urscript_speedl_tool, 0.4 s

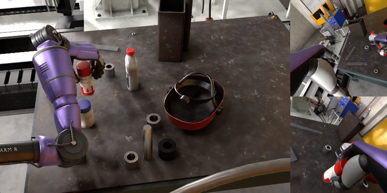R -310 1113 1310, 2 100 1, 75 -2 66, 57, tips 27 37 218, 36 120 220, 7 121 220, -22 114 213, -48 117 191. L -738 730 1394, 0 100 0, -61 0 -79, 168, tips 26 19 216, 37 -182 218, 7 -183 219, -22 -184 213, -49 -181 180. Camera 1292, -1 69 72, 100 2 0

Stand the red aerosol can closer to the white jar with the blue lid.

speedl(in_tool([0.029, -0.023, 0.078, 0.00, -0.01, -0.02]), a=5) # right
rq_move(191) # right
set_thumb([-0.003, 0.000, 0.000]) # right
set_index([0.000, 0.000, 0.000]) # right
set_middle([0.000, 0.000, 0.000]) # right
set_ring([0.000, 0.000, 0.000]) # right
set_little([0.000, 0.000, 0.000]) # right
speedl(in_tool([0.000, 0.000, 0.000, 0.00, 0.00, 0.00]), a=5) # left
rq_move(0) # left
set_thumb([0.000, 0.000, 0.000]) # left
set_index([0.000, 0.000, 0.000]) # left
set_middle([0.000, 0.000, 0.000]) # left
set_ring([0.000, 0.000, 0.000]) # left
set_little([0.000, 0.000, 0.000]) # left
